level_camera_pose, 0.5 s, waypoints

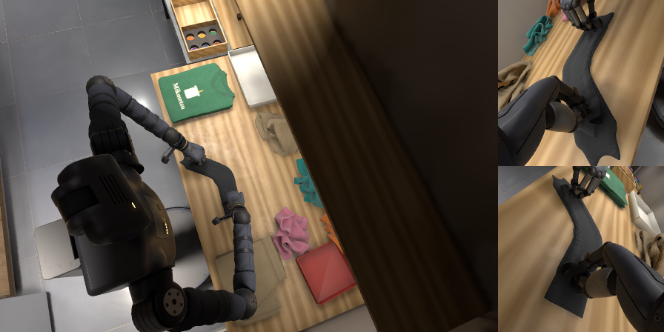R 15 1353 265, 0 100 1, -25 -1 97, 0, tips 18 50 120, 22 62 127, 4 55 125, -12 53 122, -28 55 109. L -157 1351 463, 1 100 -1, -94 1 34, 0, tips 15 -49 120, 23 -58 126, 4 -57 125, -12 -53 122, -28 -55 109. Base. Camera 2136, 7 95 32, 100 -7 0
R504838316500600501475499597000t500500500i500500500m500500500r500500500l500500500 L461838366501600499406501534000t500500500i500500500m500500500r500500500l500500500 B500500500

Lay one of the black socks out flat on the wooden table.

R504838315500600501475499597023t497478504i499503498m500511500r500513500l500513500 L459838366501600500406501534022t500521504i498493499m500491500r500488500l500487500
